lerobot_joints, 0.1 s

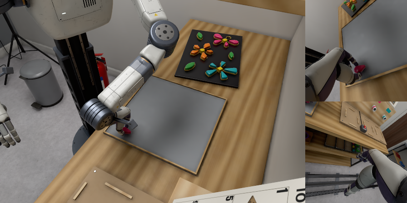R joints 80 124 -146 141 -16 -27 76, 190 -370 85, 0 0 -100, 100 0 0, 96, tips 15 -12 123, 21 106 124, 4 106 125, -13 107 122, -28 104 102. L joints 62 -7 -99 67 80 -109 -157, 398 -37 36, 0 -1 -100, 55 -84 1, 9, tips 15 -30 124, 16 -66 125, 6 -43 74, -10 -40 66, -21 -39 60. Torso joints 782. Base. Camera 876 -247 724, -56 40 -73, 60 80 -2
{"right_j1.pos": 80.0, "right_j2.pos": 124.2, "right_j3.pos": -146.2, "right_j4.pos": 141.1, "right_j5.pos": -15.6, "right_j6.pos": -27.4, "right_j7.pos": 75.8, "right_grip.pos": 100, "right_thumb_x.pos": 14.9, "right_thumb_y.pos": -12.0, "right_thumb_z.pos": 123.1, "right_index_x.pos": 21.1, "right_index_y.pos": 105.7, "right_index_z.pos": 124.2, "right_middle_x.pos": 4.0, "right_middle_y.pos": 106.3, "right_middle_z.pos": 125.3, "right_ring_x.pos": -12.5, "right_ring_y.pos": 106.7, "right_ring_z.pos": 121.6, "right_little_x.pos": -28.1, "right_little_y.pos": 104.4, "right_little_z.pos": 102.2, "left_j1.pos": 62.2, "left_j2.pos": -6.6, "left_j3.pos": -99.1, "left_j4.pos": 67.0, "left_j5.pos": 79.8, "left_j6.pos": -108.7, "left_j7.pos": -157.3, "left_grip.pos": 10, "left_thumb_x.pos": 15.3, "left_thumb_y.pos": -30.5, "left_thumb_z.pos": 124.4, "left_index_x.pos": 15.6, "left_index_y.pos": -66.0, "left_index_z.pos": 125.1, "left_middle_x.pos": 6.4, "left_middle_y.pos": -43.3, "left_middle_z.pos": 74.1, "left_ring_x.pos": -9.7, "left_ring_y.pos": -40.3, "left_ring_z.pos": 65.8, "left_little_x.pos": -21.5, "left_little_y.pos": -39.3, "left_little_z.pos": 60.0, "t1.pos": 782.3, "forward.pos": 0.0, "left.pos": 0.0, "turn_left.pos": 0.0}

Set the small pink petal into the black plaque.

{"right_j1.pos": 80.0, "right_j2.pos": 124.2, "right_j3.pos": -146.3, "right_j4.pos": 141.2, "right_j5.pos": -15.6, "right_j6.pos": -27.6, "right_j7.pos": 75.7, "right_grip.pos": 100, "right_thumb_x.pos": 14.9, "right_thumb_y.pos": -12.0, "right_thumb_z.pos": 123.1, "right_index_x.pos": 21.1, "right_index_y.pos": 105.6, "right_index_z.pos": 124.3, "right_middle_x.pos": 3.9, "right_middle_y.pos": 106.3, "right_middle_z.pos": 125.3, "right_ring_x.pos": -12.6, "right_ring_y.pos": 106.7, "right_ring_z.pos": 121.6, "right_little_x.pos": -28.2, "right_little_y.pos": 104.3, "right_little_z.pos": 102.2, "left_j1.pos": 63.1, "left_j2.pos": -3.6, "left_j3.pos": -96.0, "left_j4.pos": 70.6, "left_j5.pos": 82.7, "left_j6.pos": -110.7, "left_j7.pos": -151.8, "left_grip.pos": 0, "left_thumb_x.pos": 16.3, "left_thumb_y.pos": -38.8, "left_thumb_z.pos": 122.6, "left_index_x.pos": 16.5, "left_index_y.pos": -57.9, "left_index_z.pos": 123.4, "left_middle_x.pos": 6.4, "left_middle_y.pos": -43.2, "left_middle_z.pos": 71.2, "left_ring_x.pos": -9.8, "left_ring_y.pos": -40.3, "left_ring_z.pos": 62.8, "left_little_x.pos": -20.6, "left_little_y.pos": -39.3, "left_little_z.pos": 57.1, "t1.pos": 782.3, "forward.pos": -0.1, "left.pos": 0.1, "turn_left.pos": 0.0}
